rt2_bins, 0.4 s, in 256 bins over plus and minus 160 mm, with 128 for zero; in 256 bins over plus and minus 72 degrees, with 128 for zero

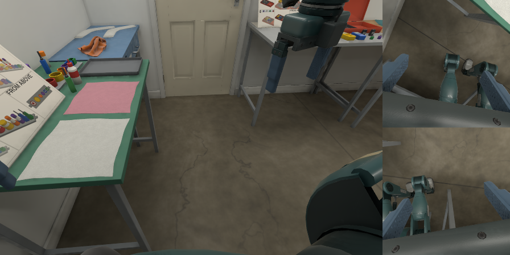R 340 -384 250, -1 -2 -100, 2 -100 2, 110. L 387 229 164, 0 0 -100, 0 -100 0, 110. Base. Head -25 42. Camera 105 -36 435, 67 -31 -67, -42 -91 0

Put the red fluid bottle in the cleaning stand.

0 128 128 128 128 128 128 0 128 128 128 128 128 128 0 132 114 132 128 128
